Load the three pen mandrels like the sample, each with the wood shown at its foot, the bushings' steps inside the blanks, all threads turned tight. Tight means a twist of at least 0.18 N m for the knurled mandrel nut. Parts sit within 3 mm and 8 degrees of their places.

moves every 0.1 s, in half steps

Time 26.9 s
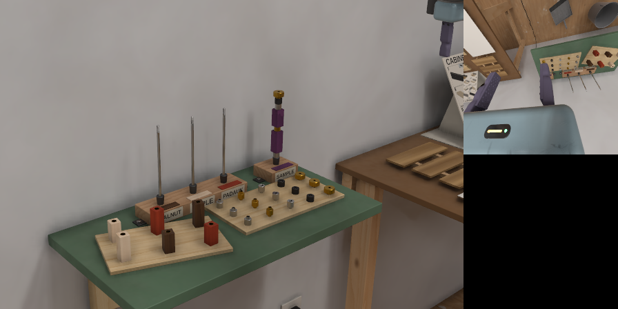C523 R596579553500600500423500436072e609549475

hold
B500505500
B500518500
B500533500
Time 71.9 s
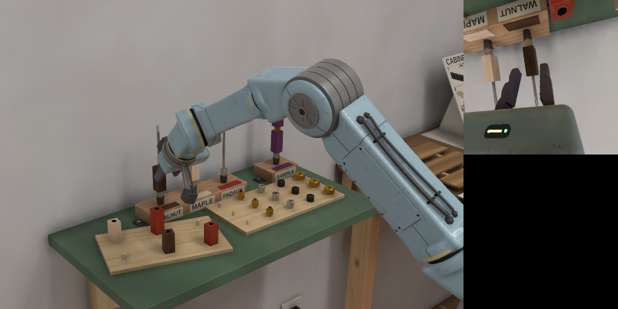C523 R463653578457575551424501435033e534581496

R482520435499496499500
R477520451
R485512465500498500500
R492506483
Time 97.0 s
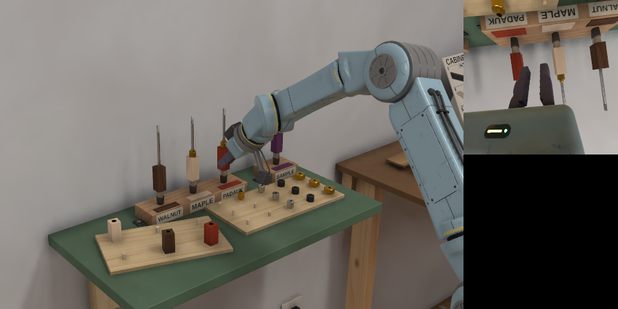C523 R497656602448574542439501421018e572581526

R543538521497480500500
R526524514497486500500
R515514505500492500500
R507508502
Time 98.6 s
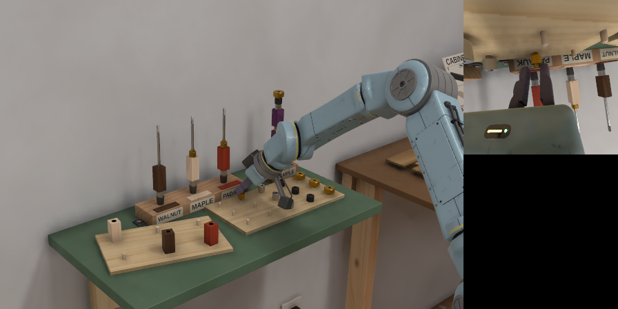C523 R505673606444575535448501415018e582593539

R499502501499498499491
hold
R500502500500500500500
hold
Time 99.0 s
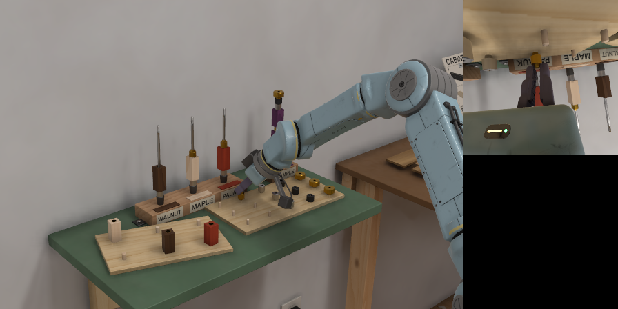C523 R505673606444575535449501414008e582593539

R500502500500500500497
hold
R500500500
R500488500
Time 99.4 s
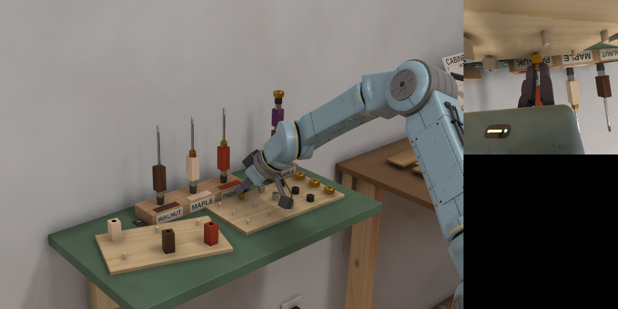C523 R505673606444575535449501414008e582593539

R500470500
R496446498500502500500
R489430494500504500500
R470424481500506500500
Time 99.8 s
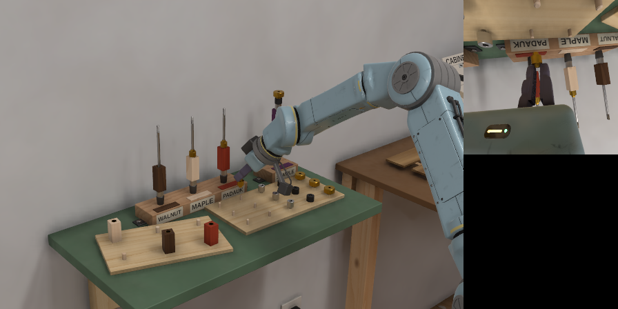C523 R504663606444575535447501415008e582587534

R453424472500510500500
R442430466500514500500
R441432464500516500500
R440432463500516500500
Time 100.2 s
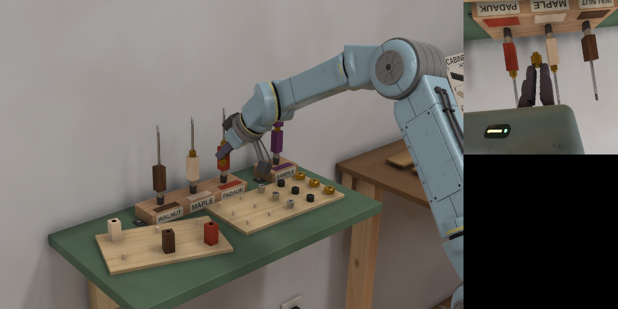C523 R492647599448575540440501420008e570578522

R441434464500514500500
R441434464500514500500
R441434464500516500500
R440434463500516500500
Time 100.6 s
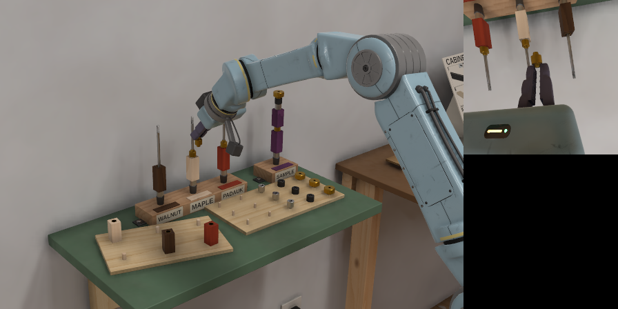C523 R480632591452575546431500428008e558573510

R437434466501514499500
R434444484500512497500
R431458501499512499500
R445480517
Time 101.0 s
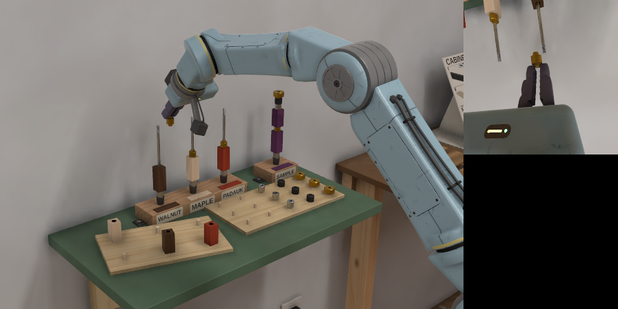C523 R465620587458575550424501435008e545577504

R466496522501502501500
R483502520
R492504510
R497500503
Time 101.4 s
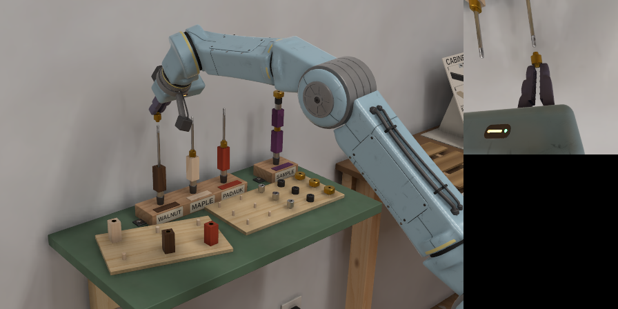C523 R460619590458575551423501436008e540583508

hold
R500500500
hold
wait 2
R500504500
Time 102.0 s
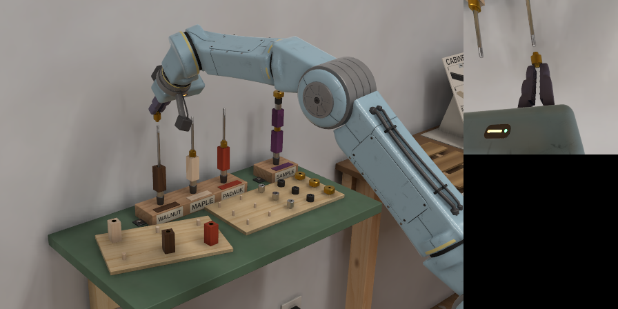C523 R460619590458575551423501436008e540583508

R500510500
R500512500
R500512500
R500514500
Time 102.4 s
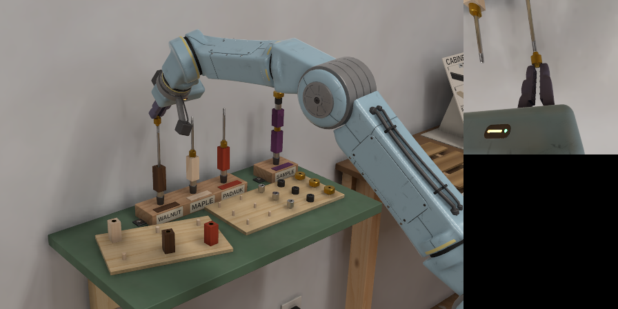C523 R460622590458575551423501436008e540583508

R500514500
R500512500
hold
hold
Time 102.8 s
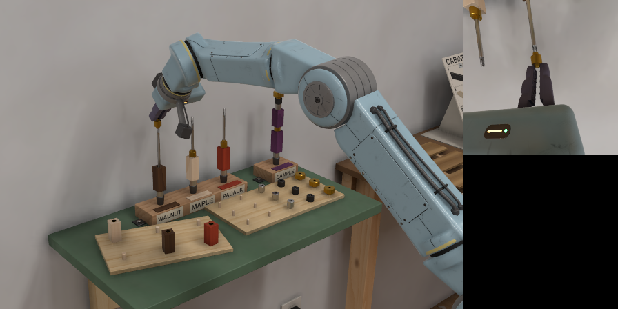C523 R460623590458575551423501436008e540583508

R499518501
R499534501
R499550501
R499554501
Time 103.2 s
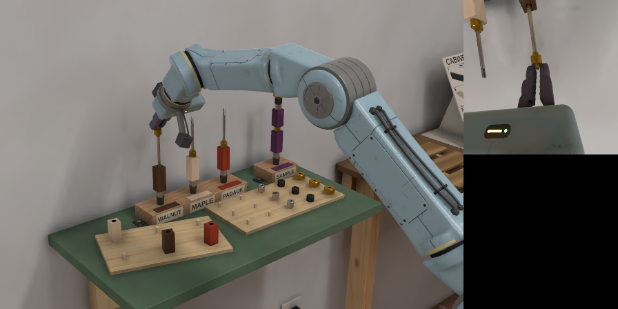C523 R460629590457574552423501436008e540584508

R499560501
R499562501
R499570501
R499570501
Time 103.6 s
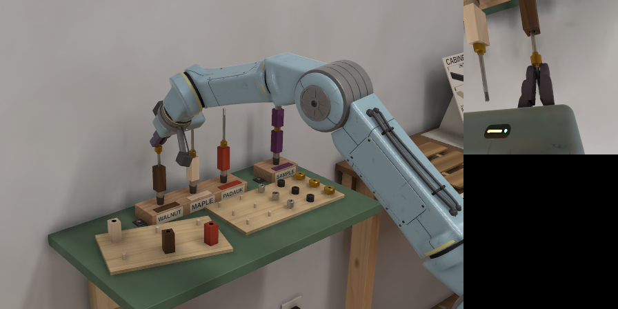C523 R460639590457574552423501436008e539585508

R499570501
R499568501
R500558500
R500546500
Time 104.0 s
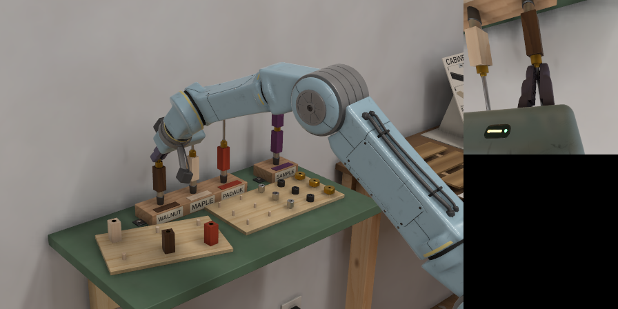C523 R460646591456573553423501436008e538587509

R500542500
hold
hold
R500522500497500497500
R500506500500500500510
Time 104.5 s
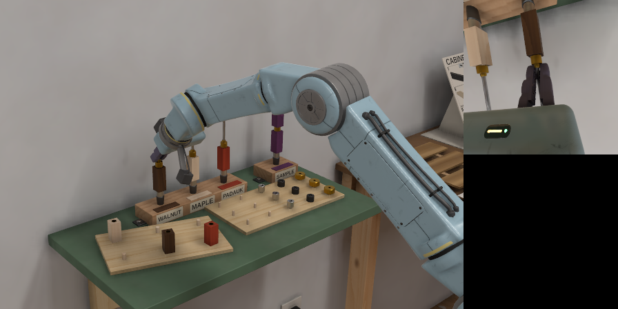C523 R460646591456572554423501436008e538586509

R500502500
hold
hold
R500502500
R500498497
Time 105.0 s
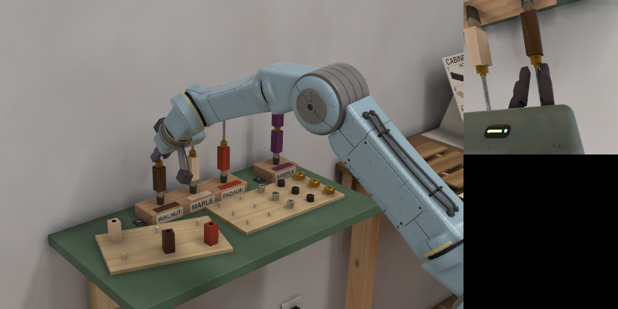C523 R460646590456572553423501436018e538586509

R503494489
R517492474
R533492456500500500515
R550504442
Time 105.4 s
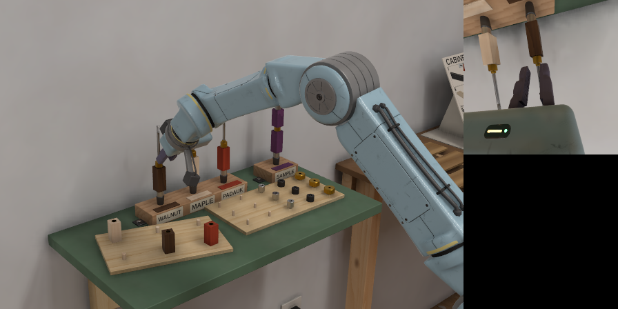C523 R465645583456572553423501436018e540580504

R559520428499500499500
R559534425497498497500
R560542427497498497500
R560546427497498497500
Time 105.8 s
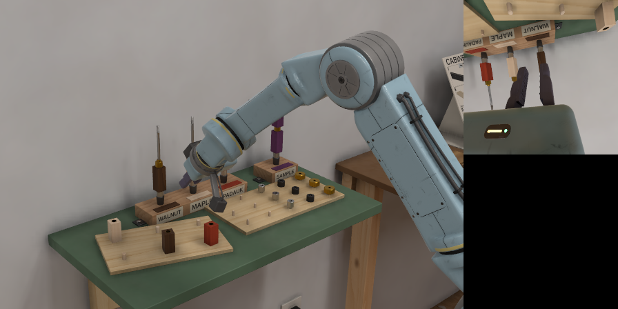C523 R478653567456574552424501435026e546570493

R556544428
R545536443499498499500
R533528459
R518516481499500499500
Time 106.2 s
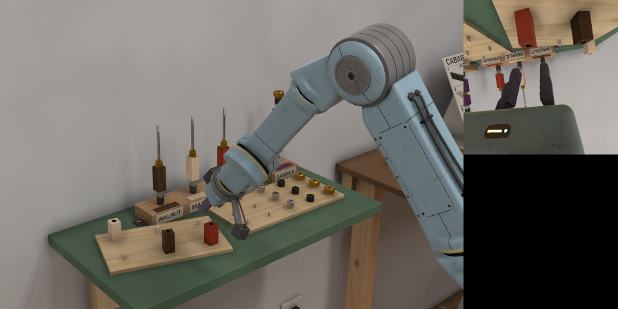C523 R487660556456574551425501434033e548566486

R505506493
hold
hold
hold
R499522501
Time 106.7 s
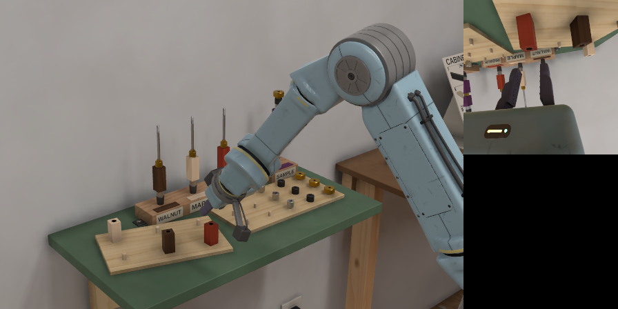C523 R487660556457575551425501434033e548566485

R499542501
R499550501
R501540499
R503526500
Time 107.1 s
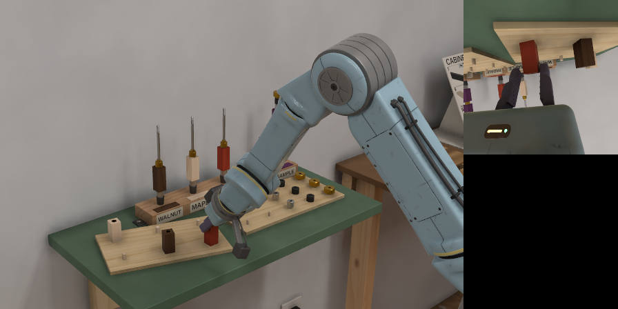C523 R487670556457575550425501434033e542570488

R503510503
R503504503
hold
R500500500
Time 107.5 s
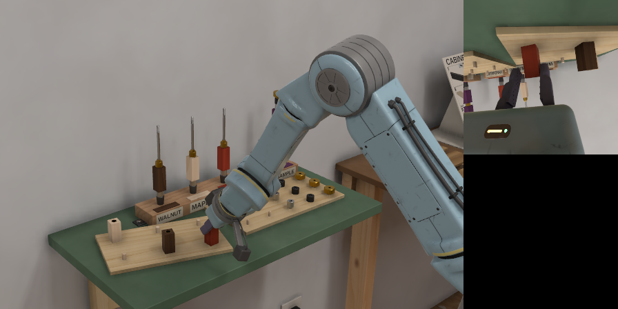C523 R487671556457575550425501434033e542571489

R500498500500498500479
hold
R500500500
hold
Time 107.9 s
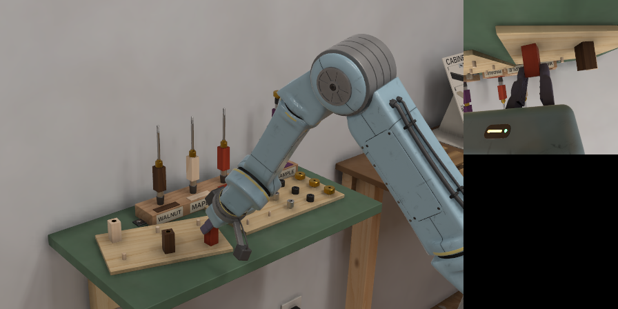C523 R487671556456575550425501433020e542571489

hold
hold
R500498500
R500488500
R501470501
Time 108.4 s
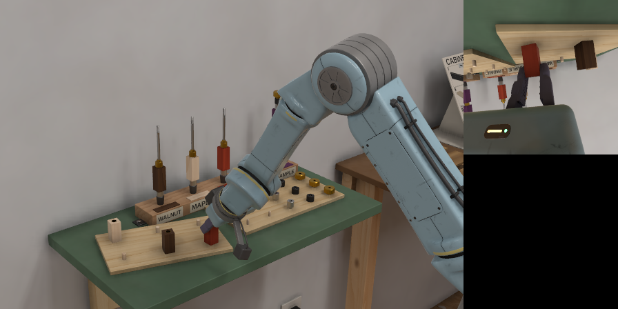C523 R487670556456575550425501433020e543570489

R502444509
R505424520
R509420543
R515426567497502500500
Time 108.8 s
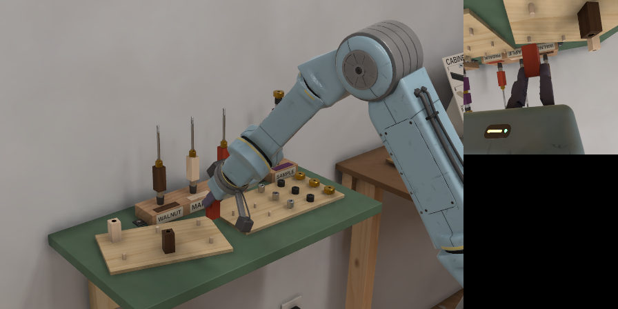C523 R488655561456575550425501434020e553565489

R517432582
R520432585500502500500
R518434583
R519438580
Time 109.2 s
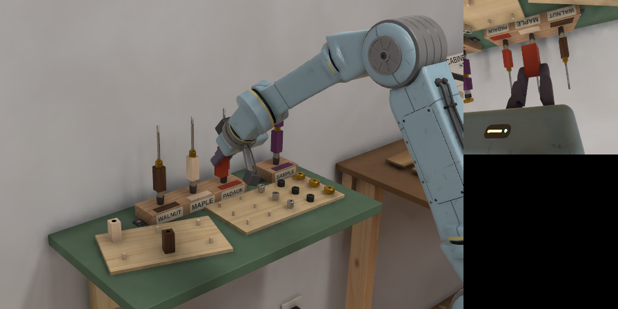C523 R493640579458575550424501435020e563565500

R520436585
R517438582
R517434582501502501500
R517436584
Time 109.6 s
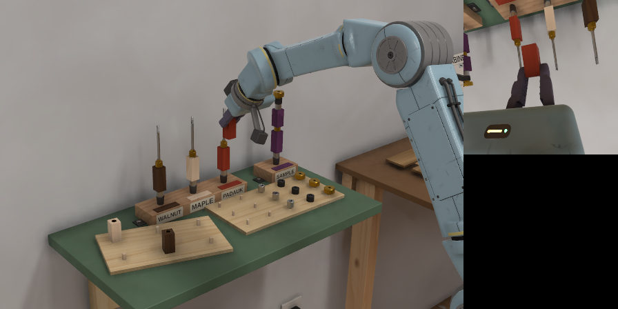C523 R497626597458575551424501435020e568568510

R506446584500502500500
R492460583
R481478571
R473494554
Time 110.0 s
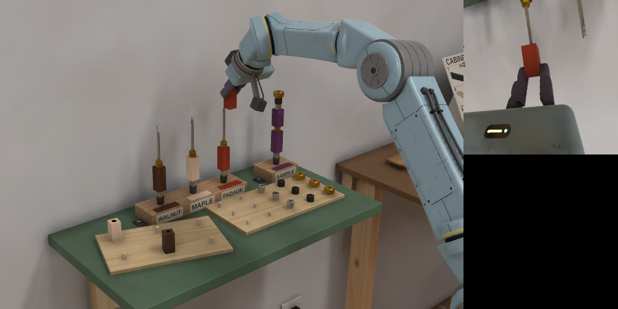C523 R496617614458576550423501436020e564580522

R479500530
hold
hold
hold
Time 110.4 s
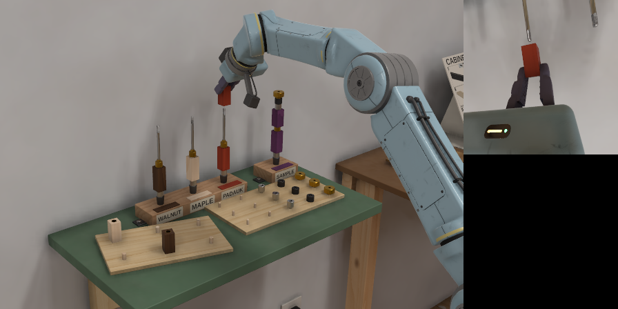C523 R494617618458575551423501436020e561584525

R500506500501500501500
R500510500
R500510500501500501500
R500512500
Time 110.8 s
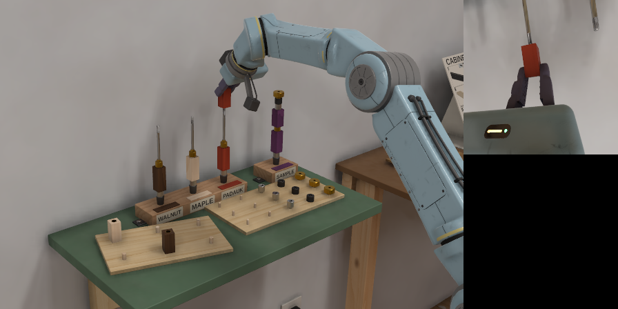C523 R494619618458574552423501436020e562584525

R500514500
R500518500
R499528501
R500538500
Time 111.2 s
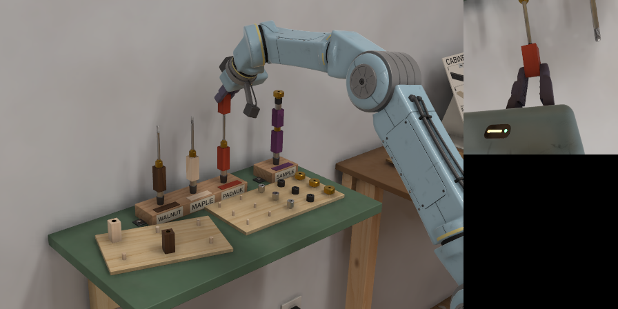C523 R494623618457574552423500436020e562584525

R500554500
R500562500
R500558500
R500544500
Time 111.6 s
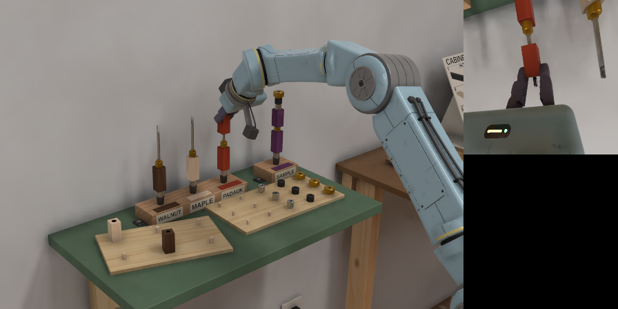C523 R493635618457574551423500436020e562585526

R500530500
R500524500
R501522499
R501524499
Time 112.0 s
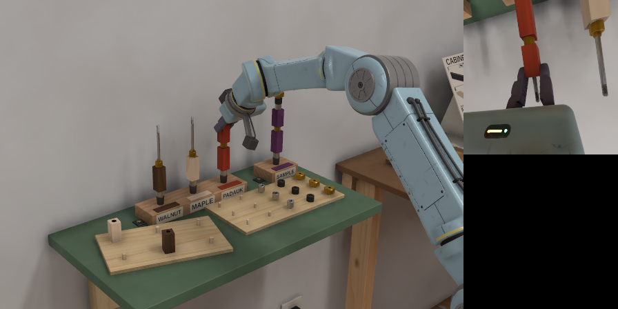C523 R493640618457573553423501436020e562586527

R500526500
hold
hold
R500514500497500500500
R500504500499500501510
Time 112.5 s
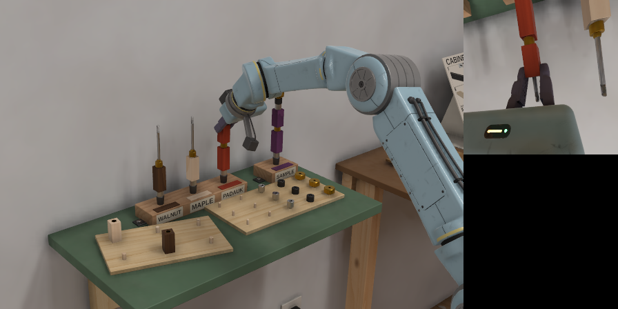C523 R493640618457573553423501436020e562585526

R500502500
hold
hold
R500498500
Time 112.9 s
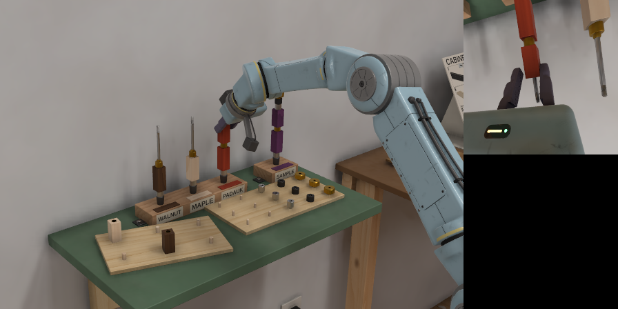C523 R493640618456573553423501436030e563586527

R500496494
R502492487
R516490472
R528492456500500500503
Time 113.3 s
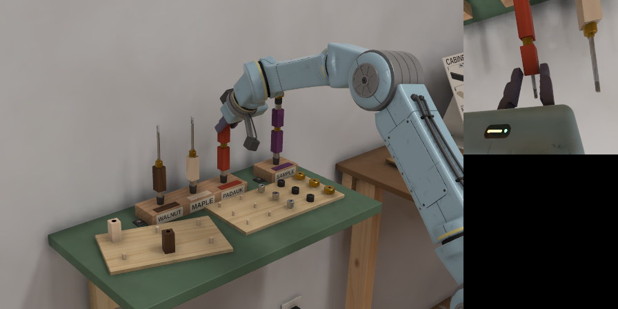C523 R495639615456573553423501436030e564582524

R515502433500504500500
R489516413500510500500
R464526406499512499500
R456530410499514499500
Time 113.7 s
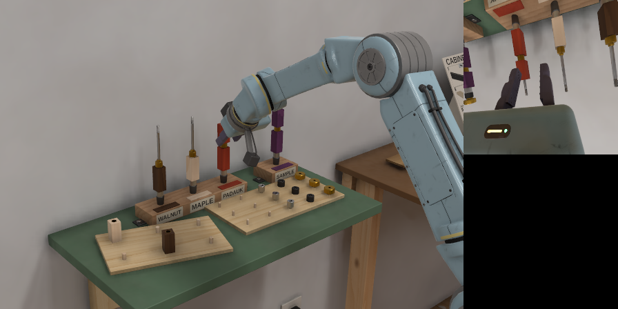C523 R493641598459573555420500440033e560572511

R453532415499514499500
R451532415499512499500
R455530420499512499500
R453532418499514499500
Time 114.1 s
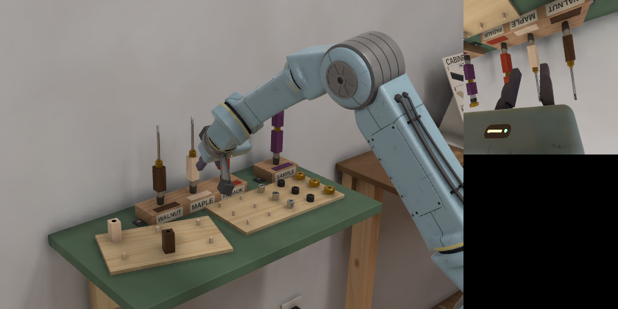C523 R483648580465574558414500449033e545571494

R451532415499514499500
R451532413499514499500
R451534413499514499500
R452532414500512500500
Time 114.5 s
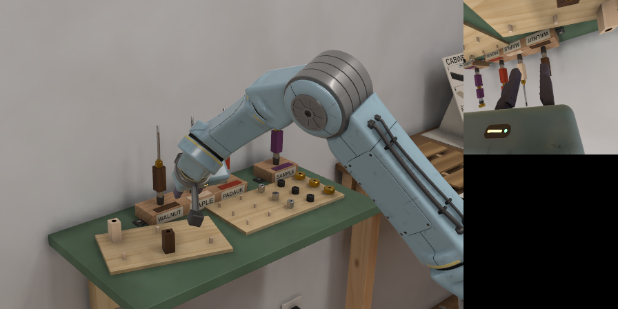C523 R472655561472575561409500458033e531575475

R460528429500510500500
R472520448499508499500
R483512469
R492504488500502500500
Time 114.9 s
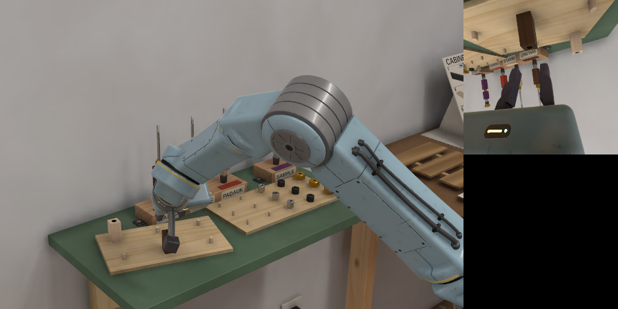C523 R466660549476575562407500464033e524580464

hold
hold
R501522501
R501544501
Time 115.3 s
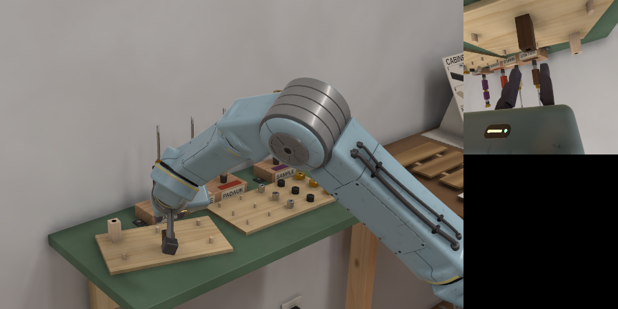C523 R466662549476575562407500464033e522581464

R499550501
R500542500
R503528500
R504512502
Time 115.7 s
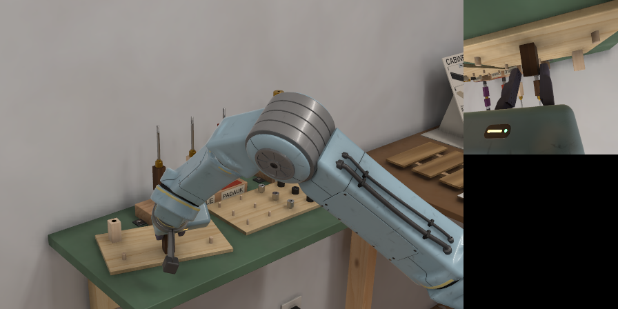C523 R466671549476575562407500464033e518586464

R504502502
hold
hold
R500498500500500500478
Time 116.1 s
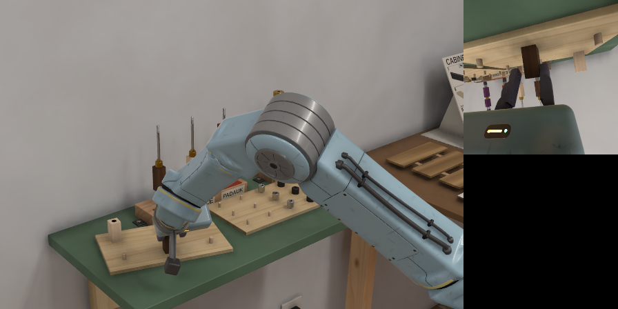C523 R466671549476575562407500464033e518586464

hold
hold
hold
hold
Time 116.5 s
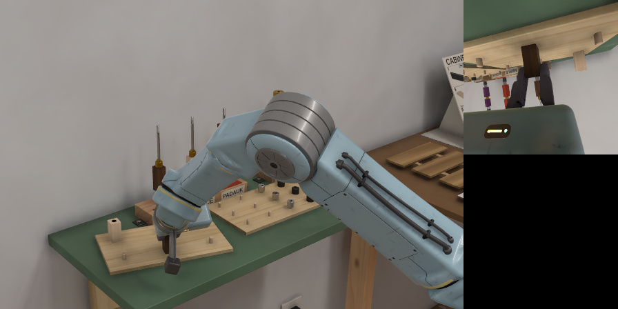C523 R466671549476575562407500464020e519586464

hold
R499498499
R500488500
R500470500
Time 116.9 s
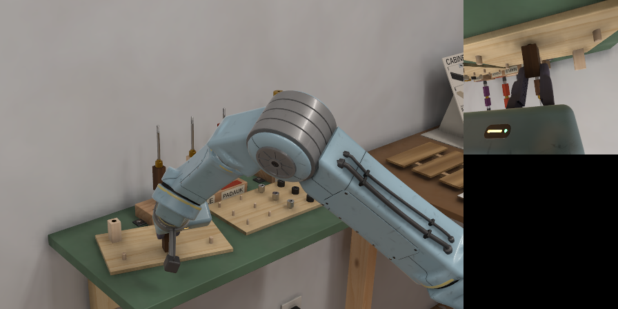C523 R466669549476575562407500464020e519585464

R500446506500498500500
R499426511500496500500
R500416530500492500500e550456541
R498416548500488500500e555458561
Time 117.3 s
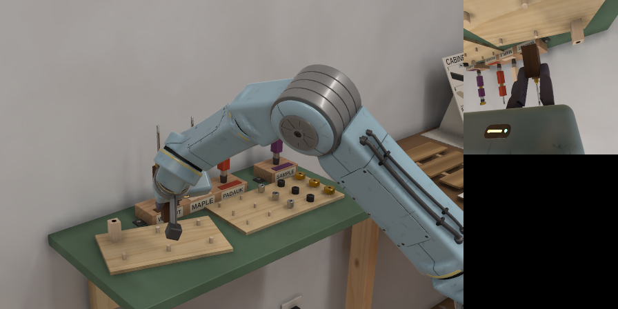C523 R466653553474575561408501460020e527577468

R500418559500484500500e552468566
R498418561500482500500e550476568
R498418561499482501500e546484566
R497418562499482501500
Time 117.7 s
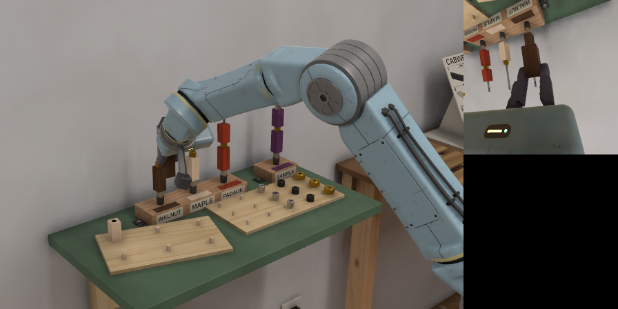C523 R466635567466575557414500448020e538572482

R497418562500482500500
R495422563500482500500
R487434569500484500500
R475452571500488500500
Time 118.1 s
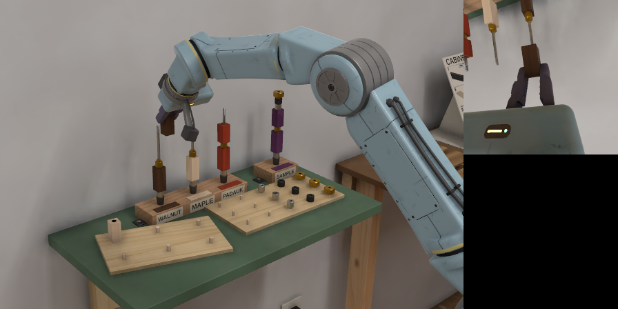C523 R464619581460575552421501438020e543574496

R468476564500492500500
R471496545501496501500
R482500522
hold
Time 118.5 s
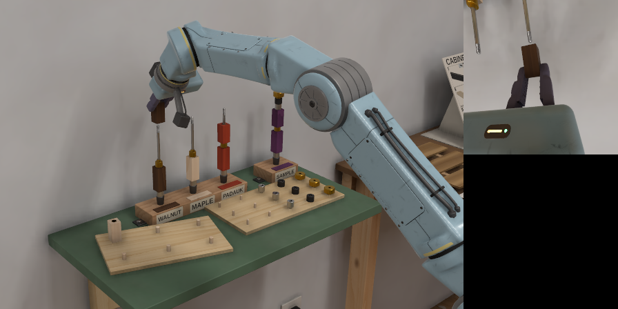C523 R459617589458575551423500436020e539584506

R500498500
hold
hold
R499506499
